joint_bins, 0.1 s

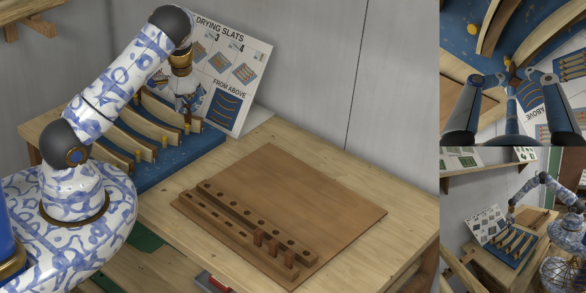R joints 11 52 42 94 -50 40 33, 587 174 120, 19 9 -98, 92 34 21, 14, tips 0 -12 143, 16 6 145, -15 6 145. Torso joints 560. Base. Camera -571 -1032 1240, 59 54 -60, 69 -73 2

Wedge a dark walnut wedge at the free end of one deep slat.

127 129 127 128 127 127 128 0 128 128 128 128 128 128 128 128 128 128 128 128 128
